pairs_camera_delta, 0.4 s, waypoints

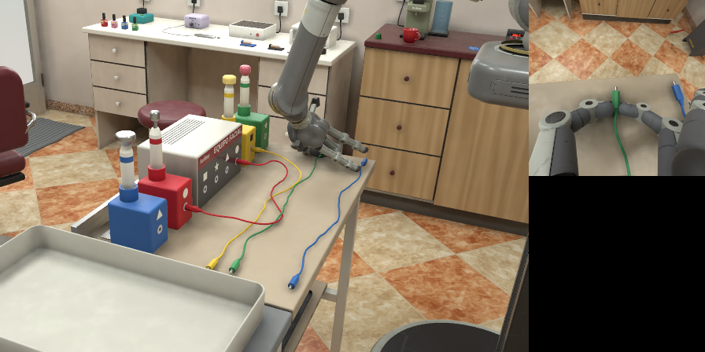R 167 -61 1675, 39 50 78, 85 15 -51, 7, tips 0 -17 157, 30 124 158, 0 13 159, -30 121 160. Camera 651, 5 -91 -42

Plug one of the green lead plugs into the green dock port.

position x=+1 y=+2 z=+0 rotation rx=+0.0 ry=+0.0 rz=-0.1 grip=-7 thumb thumb_x=+0 thumb_y=+20 thumb_z=-13 index index_x=+0 index_y=-13 index_z=+10 middle middle_x=+0 middle_y=-32 middle_z=-24 ring ring_x=+0 ring_y=-11 ring_z=+9
